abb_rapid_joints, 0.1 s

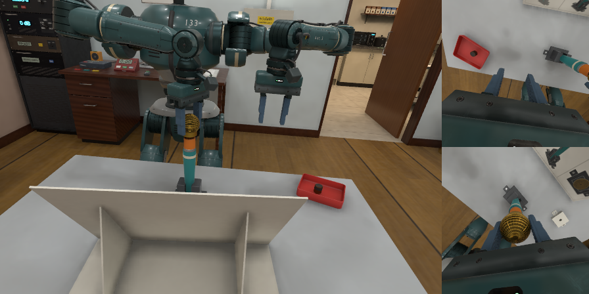R joints 99 -4 -98 83 -80 82 -155, 400 108 239, 0 1 -100, 87 -50 -1, 53. L joints 106 75 -100 120 97 -92 45, 374 325 270, 0 -1 -100, 0 -100 1, 46. Torso joints 411. Base. Camera 1036 227 506, -89 -5 -45, -8 100 5
T_ROB_R: MoveAbsJ [98.8,-3.6,-97.9,82.6,-80.0,82.3,-155.2], vmax, fine, tool0;
T_ROB_R: g_MoveTo 53.5;
T_ROB_L: MoveAbsJ [106.5,75.0,-100.3,119.8,96.8,-92.4,44.7], vmax, fine, tool0;
T_ROB_L: g_MoveTo 45.9;
Set_torso [411.1];
Set_base [0.0,0.0,0.0];

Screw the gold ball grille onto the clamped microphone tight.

T_ROB_R: MoveAbsJ [98.1,-3.5,-98.5,83.0,-80.7,81.6,-154.9], vmax, fine, tool0;
T_ROB_R: g_MoveTo 43.9;
Set_base [-0.1,-0.2,0.0];
